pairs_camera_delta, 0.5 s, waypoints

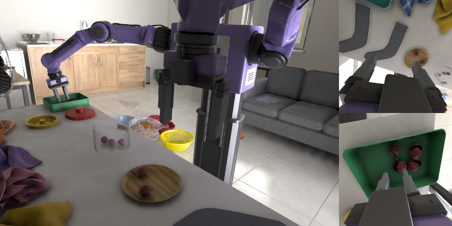R -593 -81 1293, 9 88 46, 73 -37 58, 37. L 36 17 418, -5 94 35, -81 -24 54, 94. Base. Camera 1234, 5 -94 -35

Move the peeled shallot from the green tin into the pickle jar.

R: position x=-7 y=+35 z=-36 rotation rx=+0.1 ry=+0.0 rz=-0.1 | L: position x=+0 y=+1 z=+0 | base forward=+0 left=+0 turn_left=+0.0
